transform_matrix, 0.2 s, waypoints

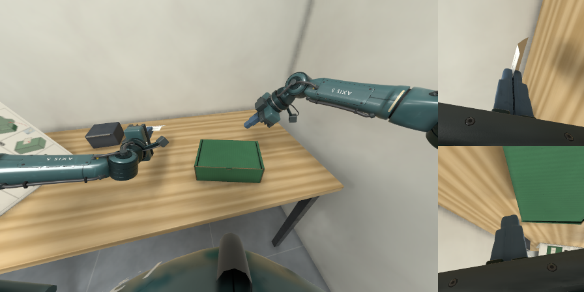R 605 -72 173, 20 59 -78, -97 -1 -26, 0. L 547 295 167, 97 17 -17, -17 -3 -99, 0. Base. Head 4 40. Camera 114 6 474, 76 5 -65, 7 -100 0
right matrix: 0.166 -0.965 0.203 0.605 -0.804 -0.013 0.595 -0.072 -0.571 -0.262 -0.778 0.173; gripper: 0.000
left matrix: 0.176 -0.166 0.970 0.547 -0.984 -0.030 0.173 0.295 0.000 -0.986 -0.168 0.167; gripper: 0.000
base: 0.000 0.000 0.000
head: 0.069 0.701

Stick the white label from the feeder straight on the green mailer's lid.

right matrix: 0.166 -0.965 0.203 0.605 -0.805 -0.014 0.594 -0.072 -0.570 -0.262 -0.779 0.173
left matrix: 0.150 -0.166 0.975 0.537 -0.989 -0.025 0.148 0.236 0.000 -0.986 -0.168 0.166
